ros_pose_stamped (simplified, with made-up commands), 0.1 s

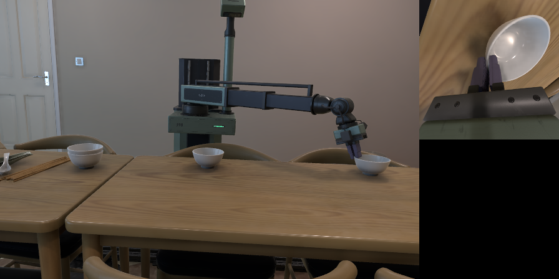R 589 650 62, 24 29 -93, 59 71 37, 6. Camera 1702 176 322, -98 -5 -20, -6 100 3
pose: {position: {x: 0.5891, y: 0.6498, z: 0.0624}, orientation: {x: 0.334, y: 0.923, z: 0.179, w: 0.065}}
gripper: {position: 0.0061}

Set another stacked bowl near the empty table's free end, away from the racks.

pose: {position: {x: 0.5889, y: 0.6497, z: 0.0631}, orientation: {x: 0.333, y: 0.923, z: 0.180, w: 0.067}}
gripper: {position: 0.0441}
